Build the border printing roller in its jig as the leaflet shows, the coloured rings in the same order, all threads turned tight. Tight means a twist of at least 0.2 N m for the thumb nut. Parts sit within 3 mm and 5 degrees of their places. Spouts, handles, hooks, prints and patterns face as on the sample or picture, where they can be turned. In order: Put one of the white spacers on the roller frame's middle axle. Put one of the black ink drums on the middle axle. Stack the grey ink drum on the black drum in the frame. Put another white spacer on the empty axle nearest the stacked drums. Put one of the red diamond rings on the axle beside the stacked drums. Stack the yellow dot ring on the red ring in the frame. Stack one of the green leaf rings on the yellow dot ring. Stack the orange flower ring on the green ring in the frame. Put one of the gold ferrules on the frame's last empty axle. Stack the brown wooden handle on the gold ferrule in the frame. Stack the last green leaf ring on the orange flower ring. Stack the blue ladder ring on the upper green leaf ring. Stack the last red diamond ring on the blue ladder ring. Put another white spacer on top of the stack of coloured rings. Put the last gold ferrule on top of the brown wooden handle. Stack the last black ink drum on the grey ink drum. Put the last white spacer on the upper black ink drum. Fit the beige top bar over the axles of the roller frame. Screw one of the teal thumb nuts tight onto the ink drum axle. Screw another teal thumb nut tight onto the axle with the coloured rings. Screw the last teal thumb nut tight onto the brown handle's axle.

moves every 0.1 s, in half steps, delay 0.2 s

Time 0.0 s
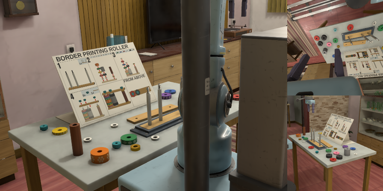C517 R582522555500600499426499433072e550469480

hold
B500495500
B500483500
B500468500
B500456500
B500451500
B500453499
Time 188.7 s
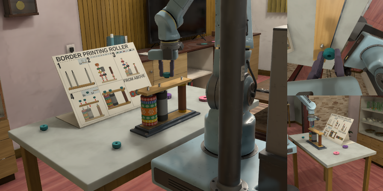C517 R522570542500600500596500473028e564467495

R481504512500452500500
R479506514500446500500
R481508512500448500500
R485510511500460500500
R489510507500472500500
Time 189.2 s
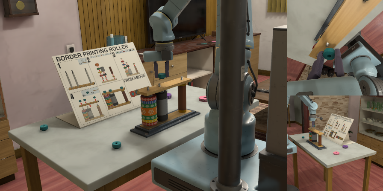C517 R517572545500600500599500517028e568470506

R494514503500486500500
R498518500500496500500
R498518500
R500514500
R500514500
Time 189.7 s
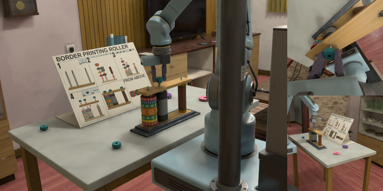C517 R516576546500600500595500530028e569472512

R500512500
R500508500
R500502500
hold
R500500500500500500504
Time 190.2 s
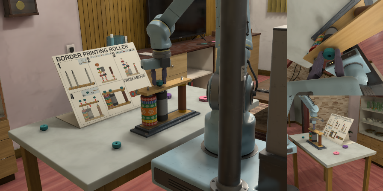C517 R516578546500600500595500530028e568473514

hold
hold
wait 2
R500500498500516500490
R500500496500538500500
R501500492500562500500
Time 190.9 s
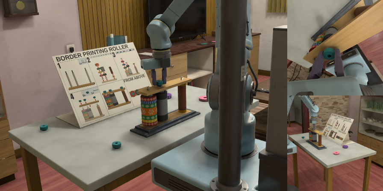C517 R516578546500600500596500528028e568473513

R499500490500582500500
R497500488500600500500
R495500489500606500500
R493500489500608500500
R491500491500606500500
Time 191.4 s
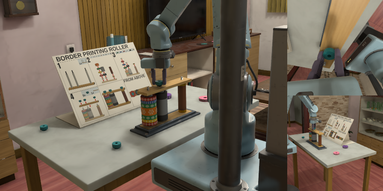C517 R515578543500600499590500456027e561470506

R491500493500604500500
R488500495500602500500
R488500499500600500500
R488500501500602500500
R488500503500600500500
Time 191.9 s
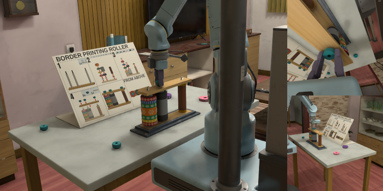C517 R513578541500600499512499401027e554469502

R489500505500600500500
R489500507500602500500
R491500509500602500500e491502505
R493500509500600500500
R495500512500602500500
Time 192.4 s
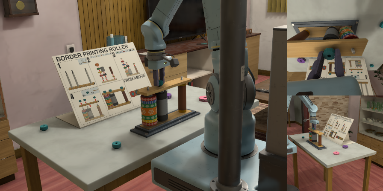C517 R510578542500600499425500433027e551469502

R497500512500606500500
R501500512500606500500
R503500512500604500500
R505500513500608500500
R507500511500608500500
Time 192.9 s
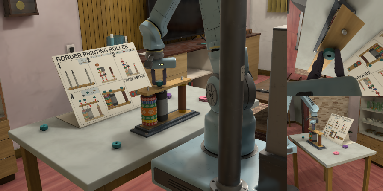C517 R509578545500600499403500526027e547469502

R509500509500610500500
R511500507500612500500
R512500505500610500500
R512500501500606500500
R512500499500604500500
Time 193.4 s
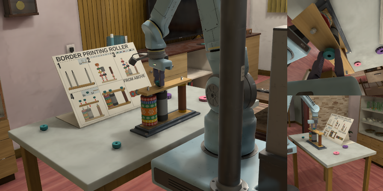C517 R512579548500600499474501597027e544469501

R512500497500604500500
R511500495500602500500e503498492
R509500493500598500500
R507500493500578500500
R503500494500554500500
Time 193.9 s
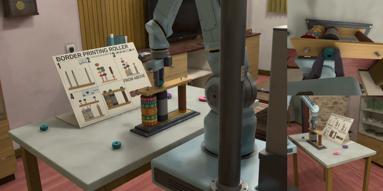C517 R515579547500600499566500575027e544469498

R502500498500530500500
R500500498500512500500
R500500500
hold
R500500500500500500510
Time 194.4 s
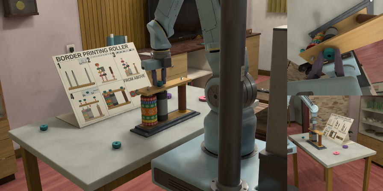C517 R516579546500600500589500546027e543469497

R500500502500488500508
R500500504500472500500
R497500508500448500500
R495500510500424500500
R491500509500406500500
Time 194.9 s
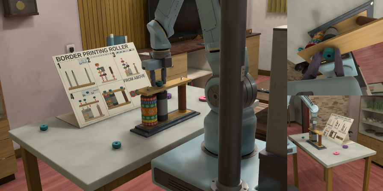C517 R516579547500600500580500559036e544469498

R487500505500396500500
R486500503500394500500
R484500500500390500500
R484500498498392500500
R486500495500390500500e511502513
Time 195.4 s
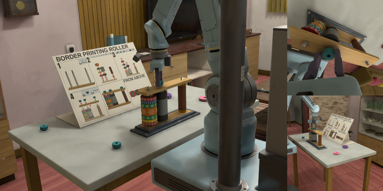C517 R512579548500600500500500600036e544469501

R489500493500390500500
R491500491500394500500
R491500487500392500500
R495500485500392500500
R497500486500390500500
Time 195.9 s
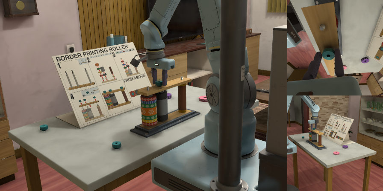C517 R509579547500600499414500552036e547469503

R499500486500390500500
R503500486500394500500
R505500486500396500500
R507500489500396500500e520500500
R511500491500396500500e522500500
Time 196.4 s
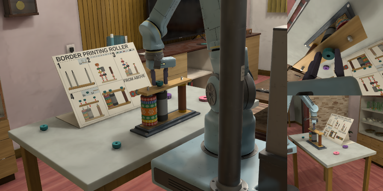C517 R509579543500600499412500453036e550469502

R513500493500398500500e518498500
R513500495500398500500e516496500
R514500497500396500500e518498502
R514500499500396500500e520500504
R514500503500398500500e521502508
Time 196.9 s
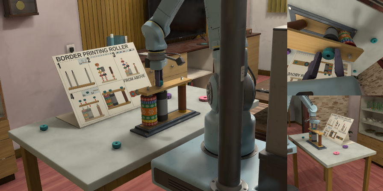C517 R512578541500600499491499400036e555469503

R514500505500398502500
R511500509500396502500
R509500511500394500500
R507500513500392500500
R505500515500392500500
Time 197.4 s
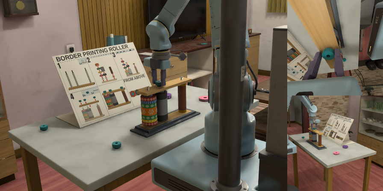C517 R515578542500600499578500438036e561470506

R503500514500394500500e537516538
R499500514500400500500
R497500512500414500500
R495500508500436500500
R496500504500460500500
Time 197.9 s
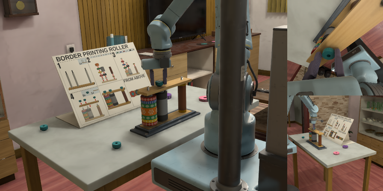C517 R516578546500600500595500531036e570474515

R498500500500482500500
hold
hold
R500500498498516500483
R500502496500536500500
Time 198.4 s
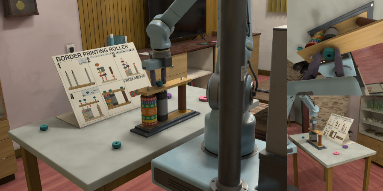C517 R515578546500600500584500555036e571475517

R501502494500562500500
R503500490500582500500
R501500488500596500500
R499500488500606500500
R497500488500606500500
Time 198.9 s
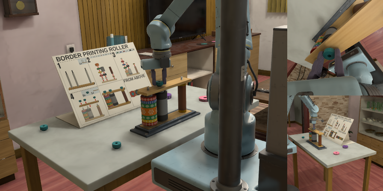C517 R516578545500600499600500504027e565472511

R493500487500608500500
R491500489500606500500
R489500491500604500500
R488500495500604500500
R488500497500602500500
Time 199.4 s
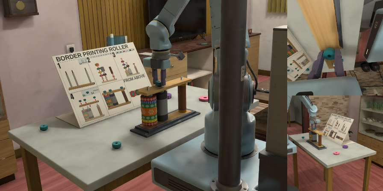C517 R514578542500600500556500417027e557469504

R486500499500602500500
R488500501500602500500
R487500505500602500500
R487500507500602500500
R489500509500602500500
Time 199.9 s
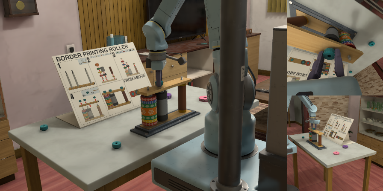C517 R511579541500600500462500408027e552469502

R491500509500604500500
R493500511500602500500
R497500512500602500500
R499500514500606500500e493502505
R501500512500606500500
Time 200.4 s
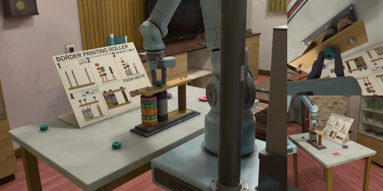C517 R509579544500600500402500480027e548469502

R503500512500608500500
R507500513500608500500
R509500511500608500500
R509500509500608500500
R512500505500608500500
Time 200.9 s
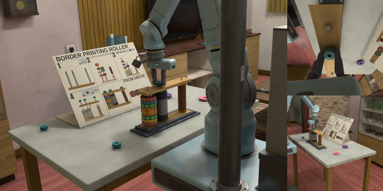C517 R510579547500600499432501573027e545470502

R512500503500608500500
R512500501500606500500
R512500497500606500500
R513500495500602500500
R511500493500596500500
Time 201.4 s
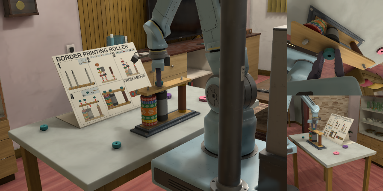C517 R513579548501600499528501596027e543469499

R507500493500584500500
R505500494500564500500
R502500496500538500500
R500500498500516500500
hold
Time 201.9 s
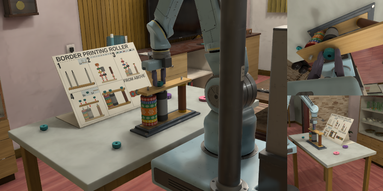C517 R515579546500600499587500550027e543469497

R500500500
hold
R500500500500494500510
R500500504500480500508
R499500506500458500500
R495500508500432500500e509502513
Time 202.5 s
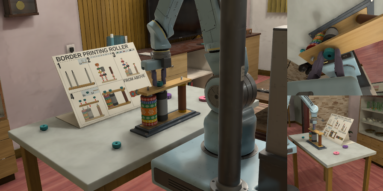C517 R515579546500600499587500550034e543469497

R491500509500412500500
R489500509500402500500
R485500505500394500500
R486500501500392500500
R486500499500390500500
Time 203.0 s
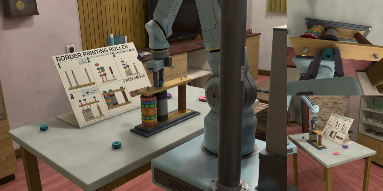C517 R513579548500600499529501596036e544469500

R486500497500392500500
R487500493500394500500
R489502491500394500500
R491502489500392500500e513500509
R493500487500390500500
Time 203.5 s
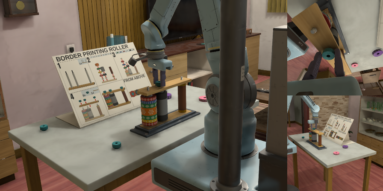C517 R510579547500600500432500574036e545470502

R497498486500392500500
R499500486500394500500
R501500486500392500500
R505500486500394500500
R507500487500398500500
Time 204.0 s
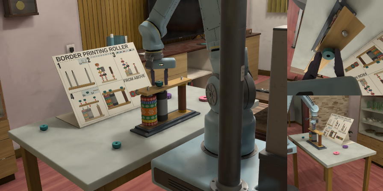C517 R508579544500600499402500479036e549469503

R509500489500398500500
R511500493500396500500e520500502
R513500495500396500500e522500502
R514500497500398500500e520500502
R514500497500398500500e520498504
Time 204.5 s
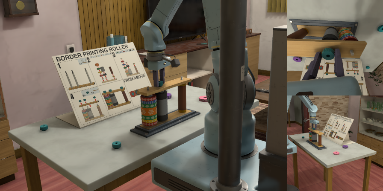C517 R511579541500600499464499407036e553469503

R514500501500398500500
R514500505500396500500
R511500507500396500500
R511500509500396502500
R509500513500394502500e532510525
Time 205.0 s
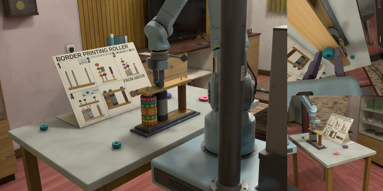C517 R515579541500600500558499419036e559469505

R507500513500392500500e535514533
R503500514500392500500e535516535
R499500514500398500500
R497500514500406500500
R497500510500424500500
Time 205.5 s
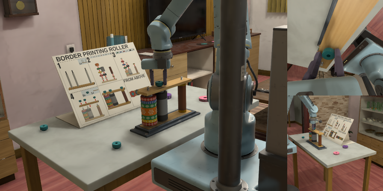C517 R516579545500600500600500506036e568473513

R496500504500450500500
R496500502500474500500
hold
hold
R500500498500516500483
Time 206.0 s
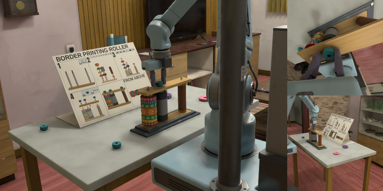C517 R515578546500600500584500555036e571475518

R500500496500536500500
R503500492498560500500
R503500488500582500500
R501500488500598500500
R497500488500604500500
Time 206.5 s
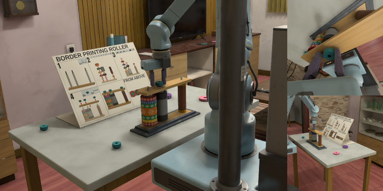C517 R516579545500600499597500522036e567473513

R495500489500608500500
R491500489500608500500
R491500489500606500500
R489500491500604500500
R486500495500604498500
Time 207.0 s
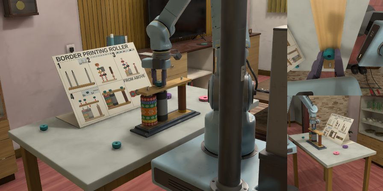C517 R515579542500600499571499430028e559469505

R486500497500602498500
R486500499500602500500
R486500501500604500500
R487500505500604500500
R487500507500602500500
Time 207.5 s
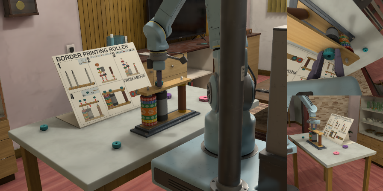C517 R512579541500600499480499402028e553469502

R489500509500602500500
R491500511500602500500
R495500512500604500500
R497500514500608500500e491502505
R499500514500608500500
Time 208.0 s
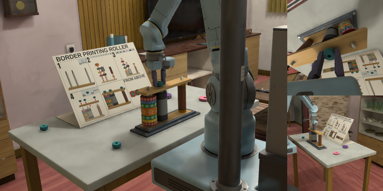C517 R509579543500600499407500462028e548469502

R503500514500606500500
R505500513500608500500
R507500513500608500500
R509500511500608500500
R511500507500606500500
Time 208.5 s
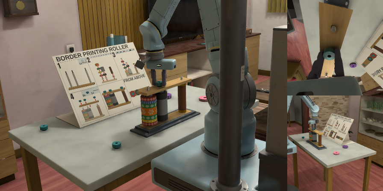C517 R509579546500600500420501560028e545470502

R512500505500608500500
R514500503500610500500
R514500499500608500500
R512500497500606500500
R511500495500602500500
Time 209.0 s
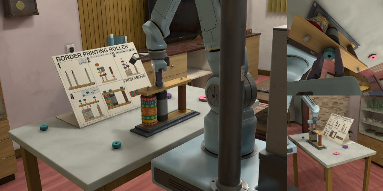C517 R513579548501600499510501600028e543469500

R509500493500596500500
R507500493500584500500
R505500492500562500500e505498494
R503500494500538500500
hold
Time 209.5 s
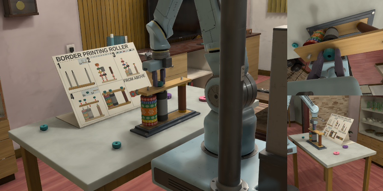C517 R515579547501600499582500557028e543469497

R498500500500504500500
hold
hold
R500500502500486500510
R499500506500466500508
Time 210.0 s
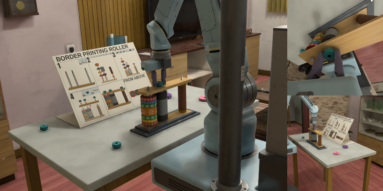C517 R515579546501600499588500547028e543469497

R497500508500440500500
R493500509500420500500
R489500509500406500500
R487500505500400500500
R486500503500394500500
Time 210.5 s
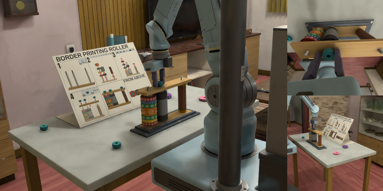C517 R514579548501600500546500589036e543469500

R486500501500394500500
R486500499500396500500
R488500495500396500500
R489500493498394500500e513502511
R489500491498394500500e513502511
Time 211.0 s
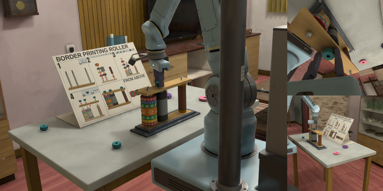C517 R510579548500600500449500586036e544470502

R491500489500394500500e512500505
R493502485500394500500
R497500486500396500500
R501500486500394500500
R503500486500400500500
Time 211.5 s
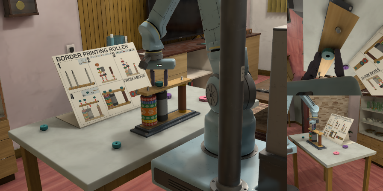C517 R508579545500600499400500503036e548470503

R505500488500412500500
R505500492500432500500
R504500496500456500500
R502500498500478500500
hold
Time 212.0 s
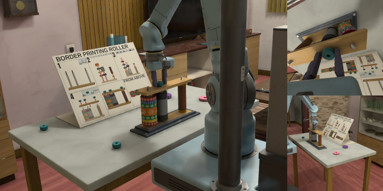C517 R509579542500600499423500436036e550469503

hold
hold
hold
R500500502500518500483
R500500504500536500500
R497500506500544500500
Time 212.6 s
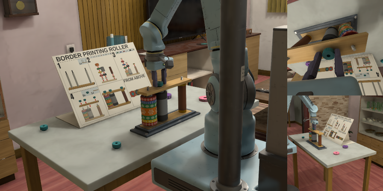C517 R510579542500600499422500438035e550469503

R497500508500548500500
R497500506500552500500
R499500506500554500500
R499500506500552500500
R499500506500552500500
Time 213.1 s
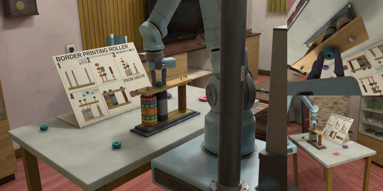C517 R509579544500600499402500479027e548469503

R499500506500550500500
R500500504500544500500
R500500502500526500500
hold
hold
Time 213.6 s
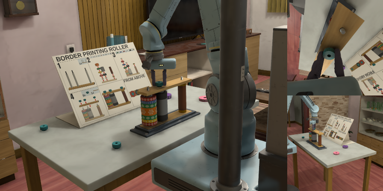C517 R509579545500600499401500516028e547470502

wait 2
R500500502500518500500
R500500504500534500500
R502500504500542500500
R501500506500548500500e502500502
R501500506500550500500
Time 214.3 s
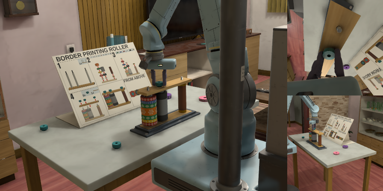C517 R509579546500600499405501532028e546470502

R501500506500548500500
R502500504500544500500
R502500502500540500500
R500500502500524500500
R500500502500510500500
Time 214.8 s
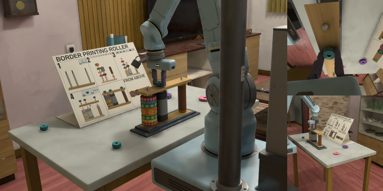C517 R510579547501600499427501568028e546470502

hold
hold
hold
R500500500500502500514
hold
hold
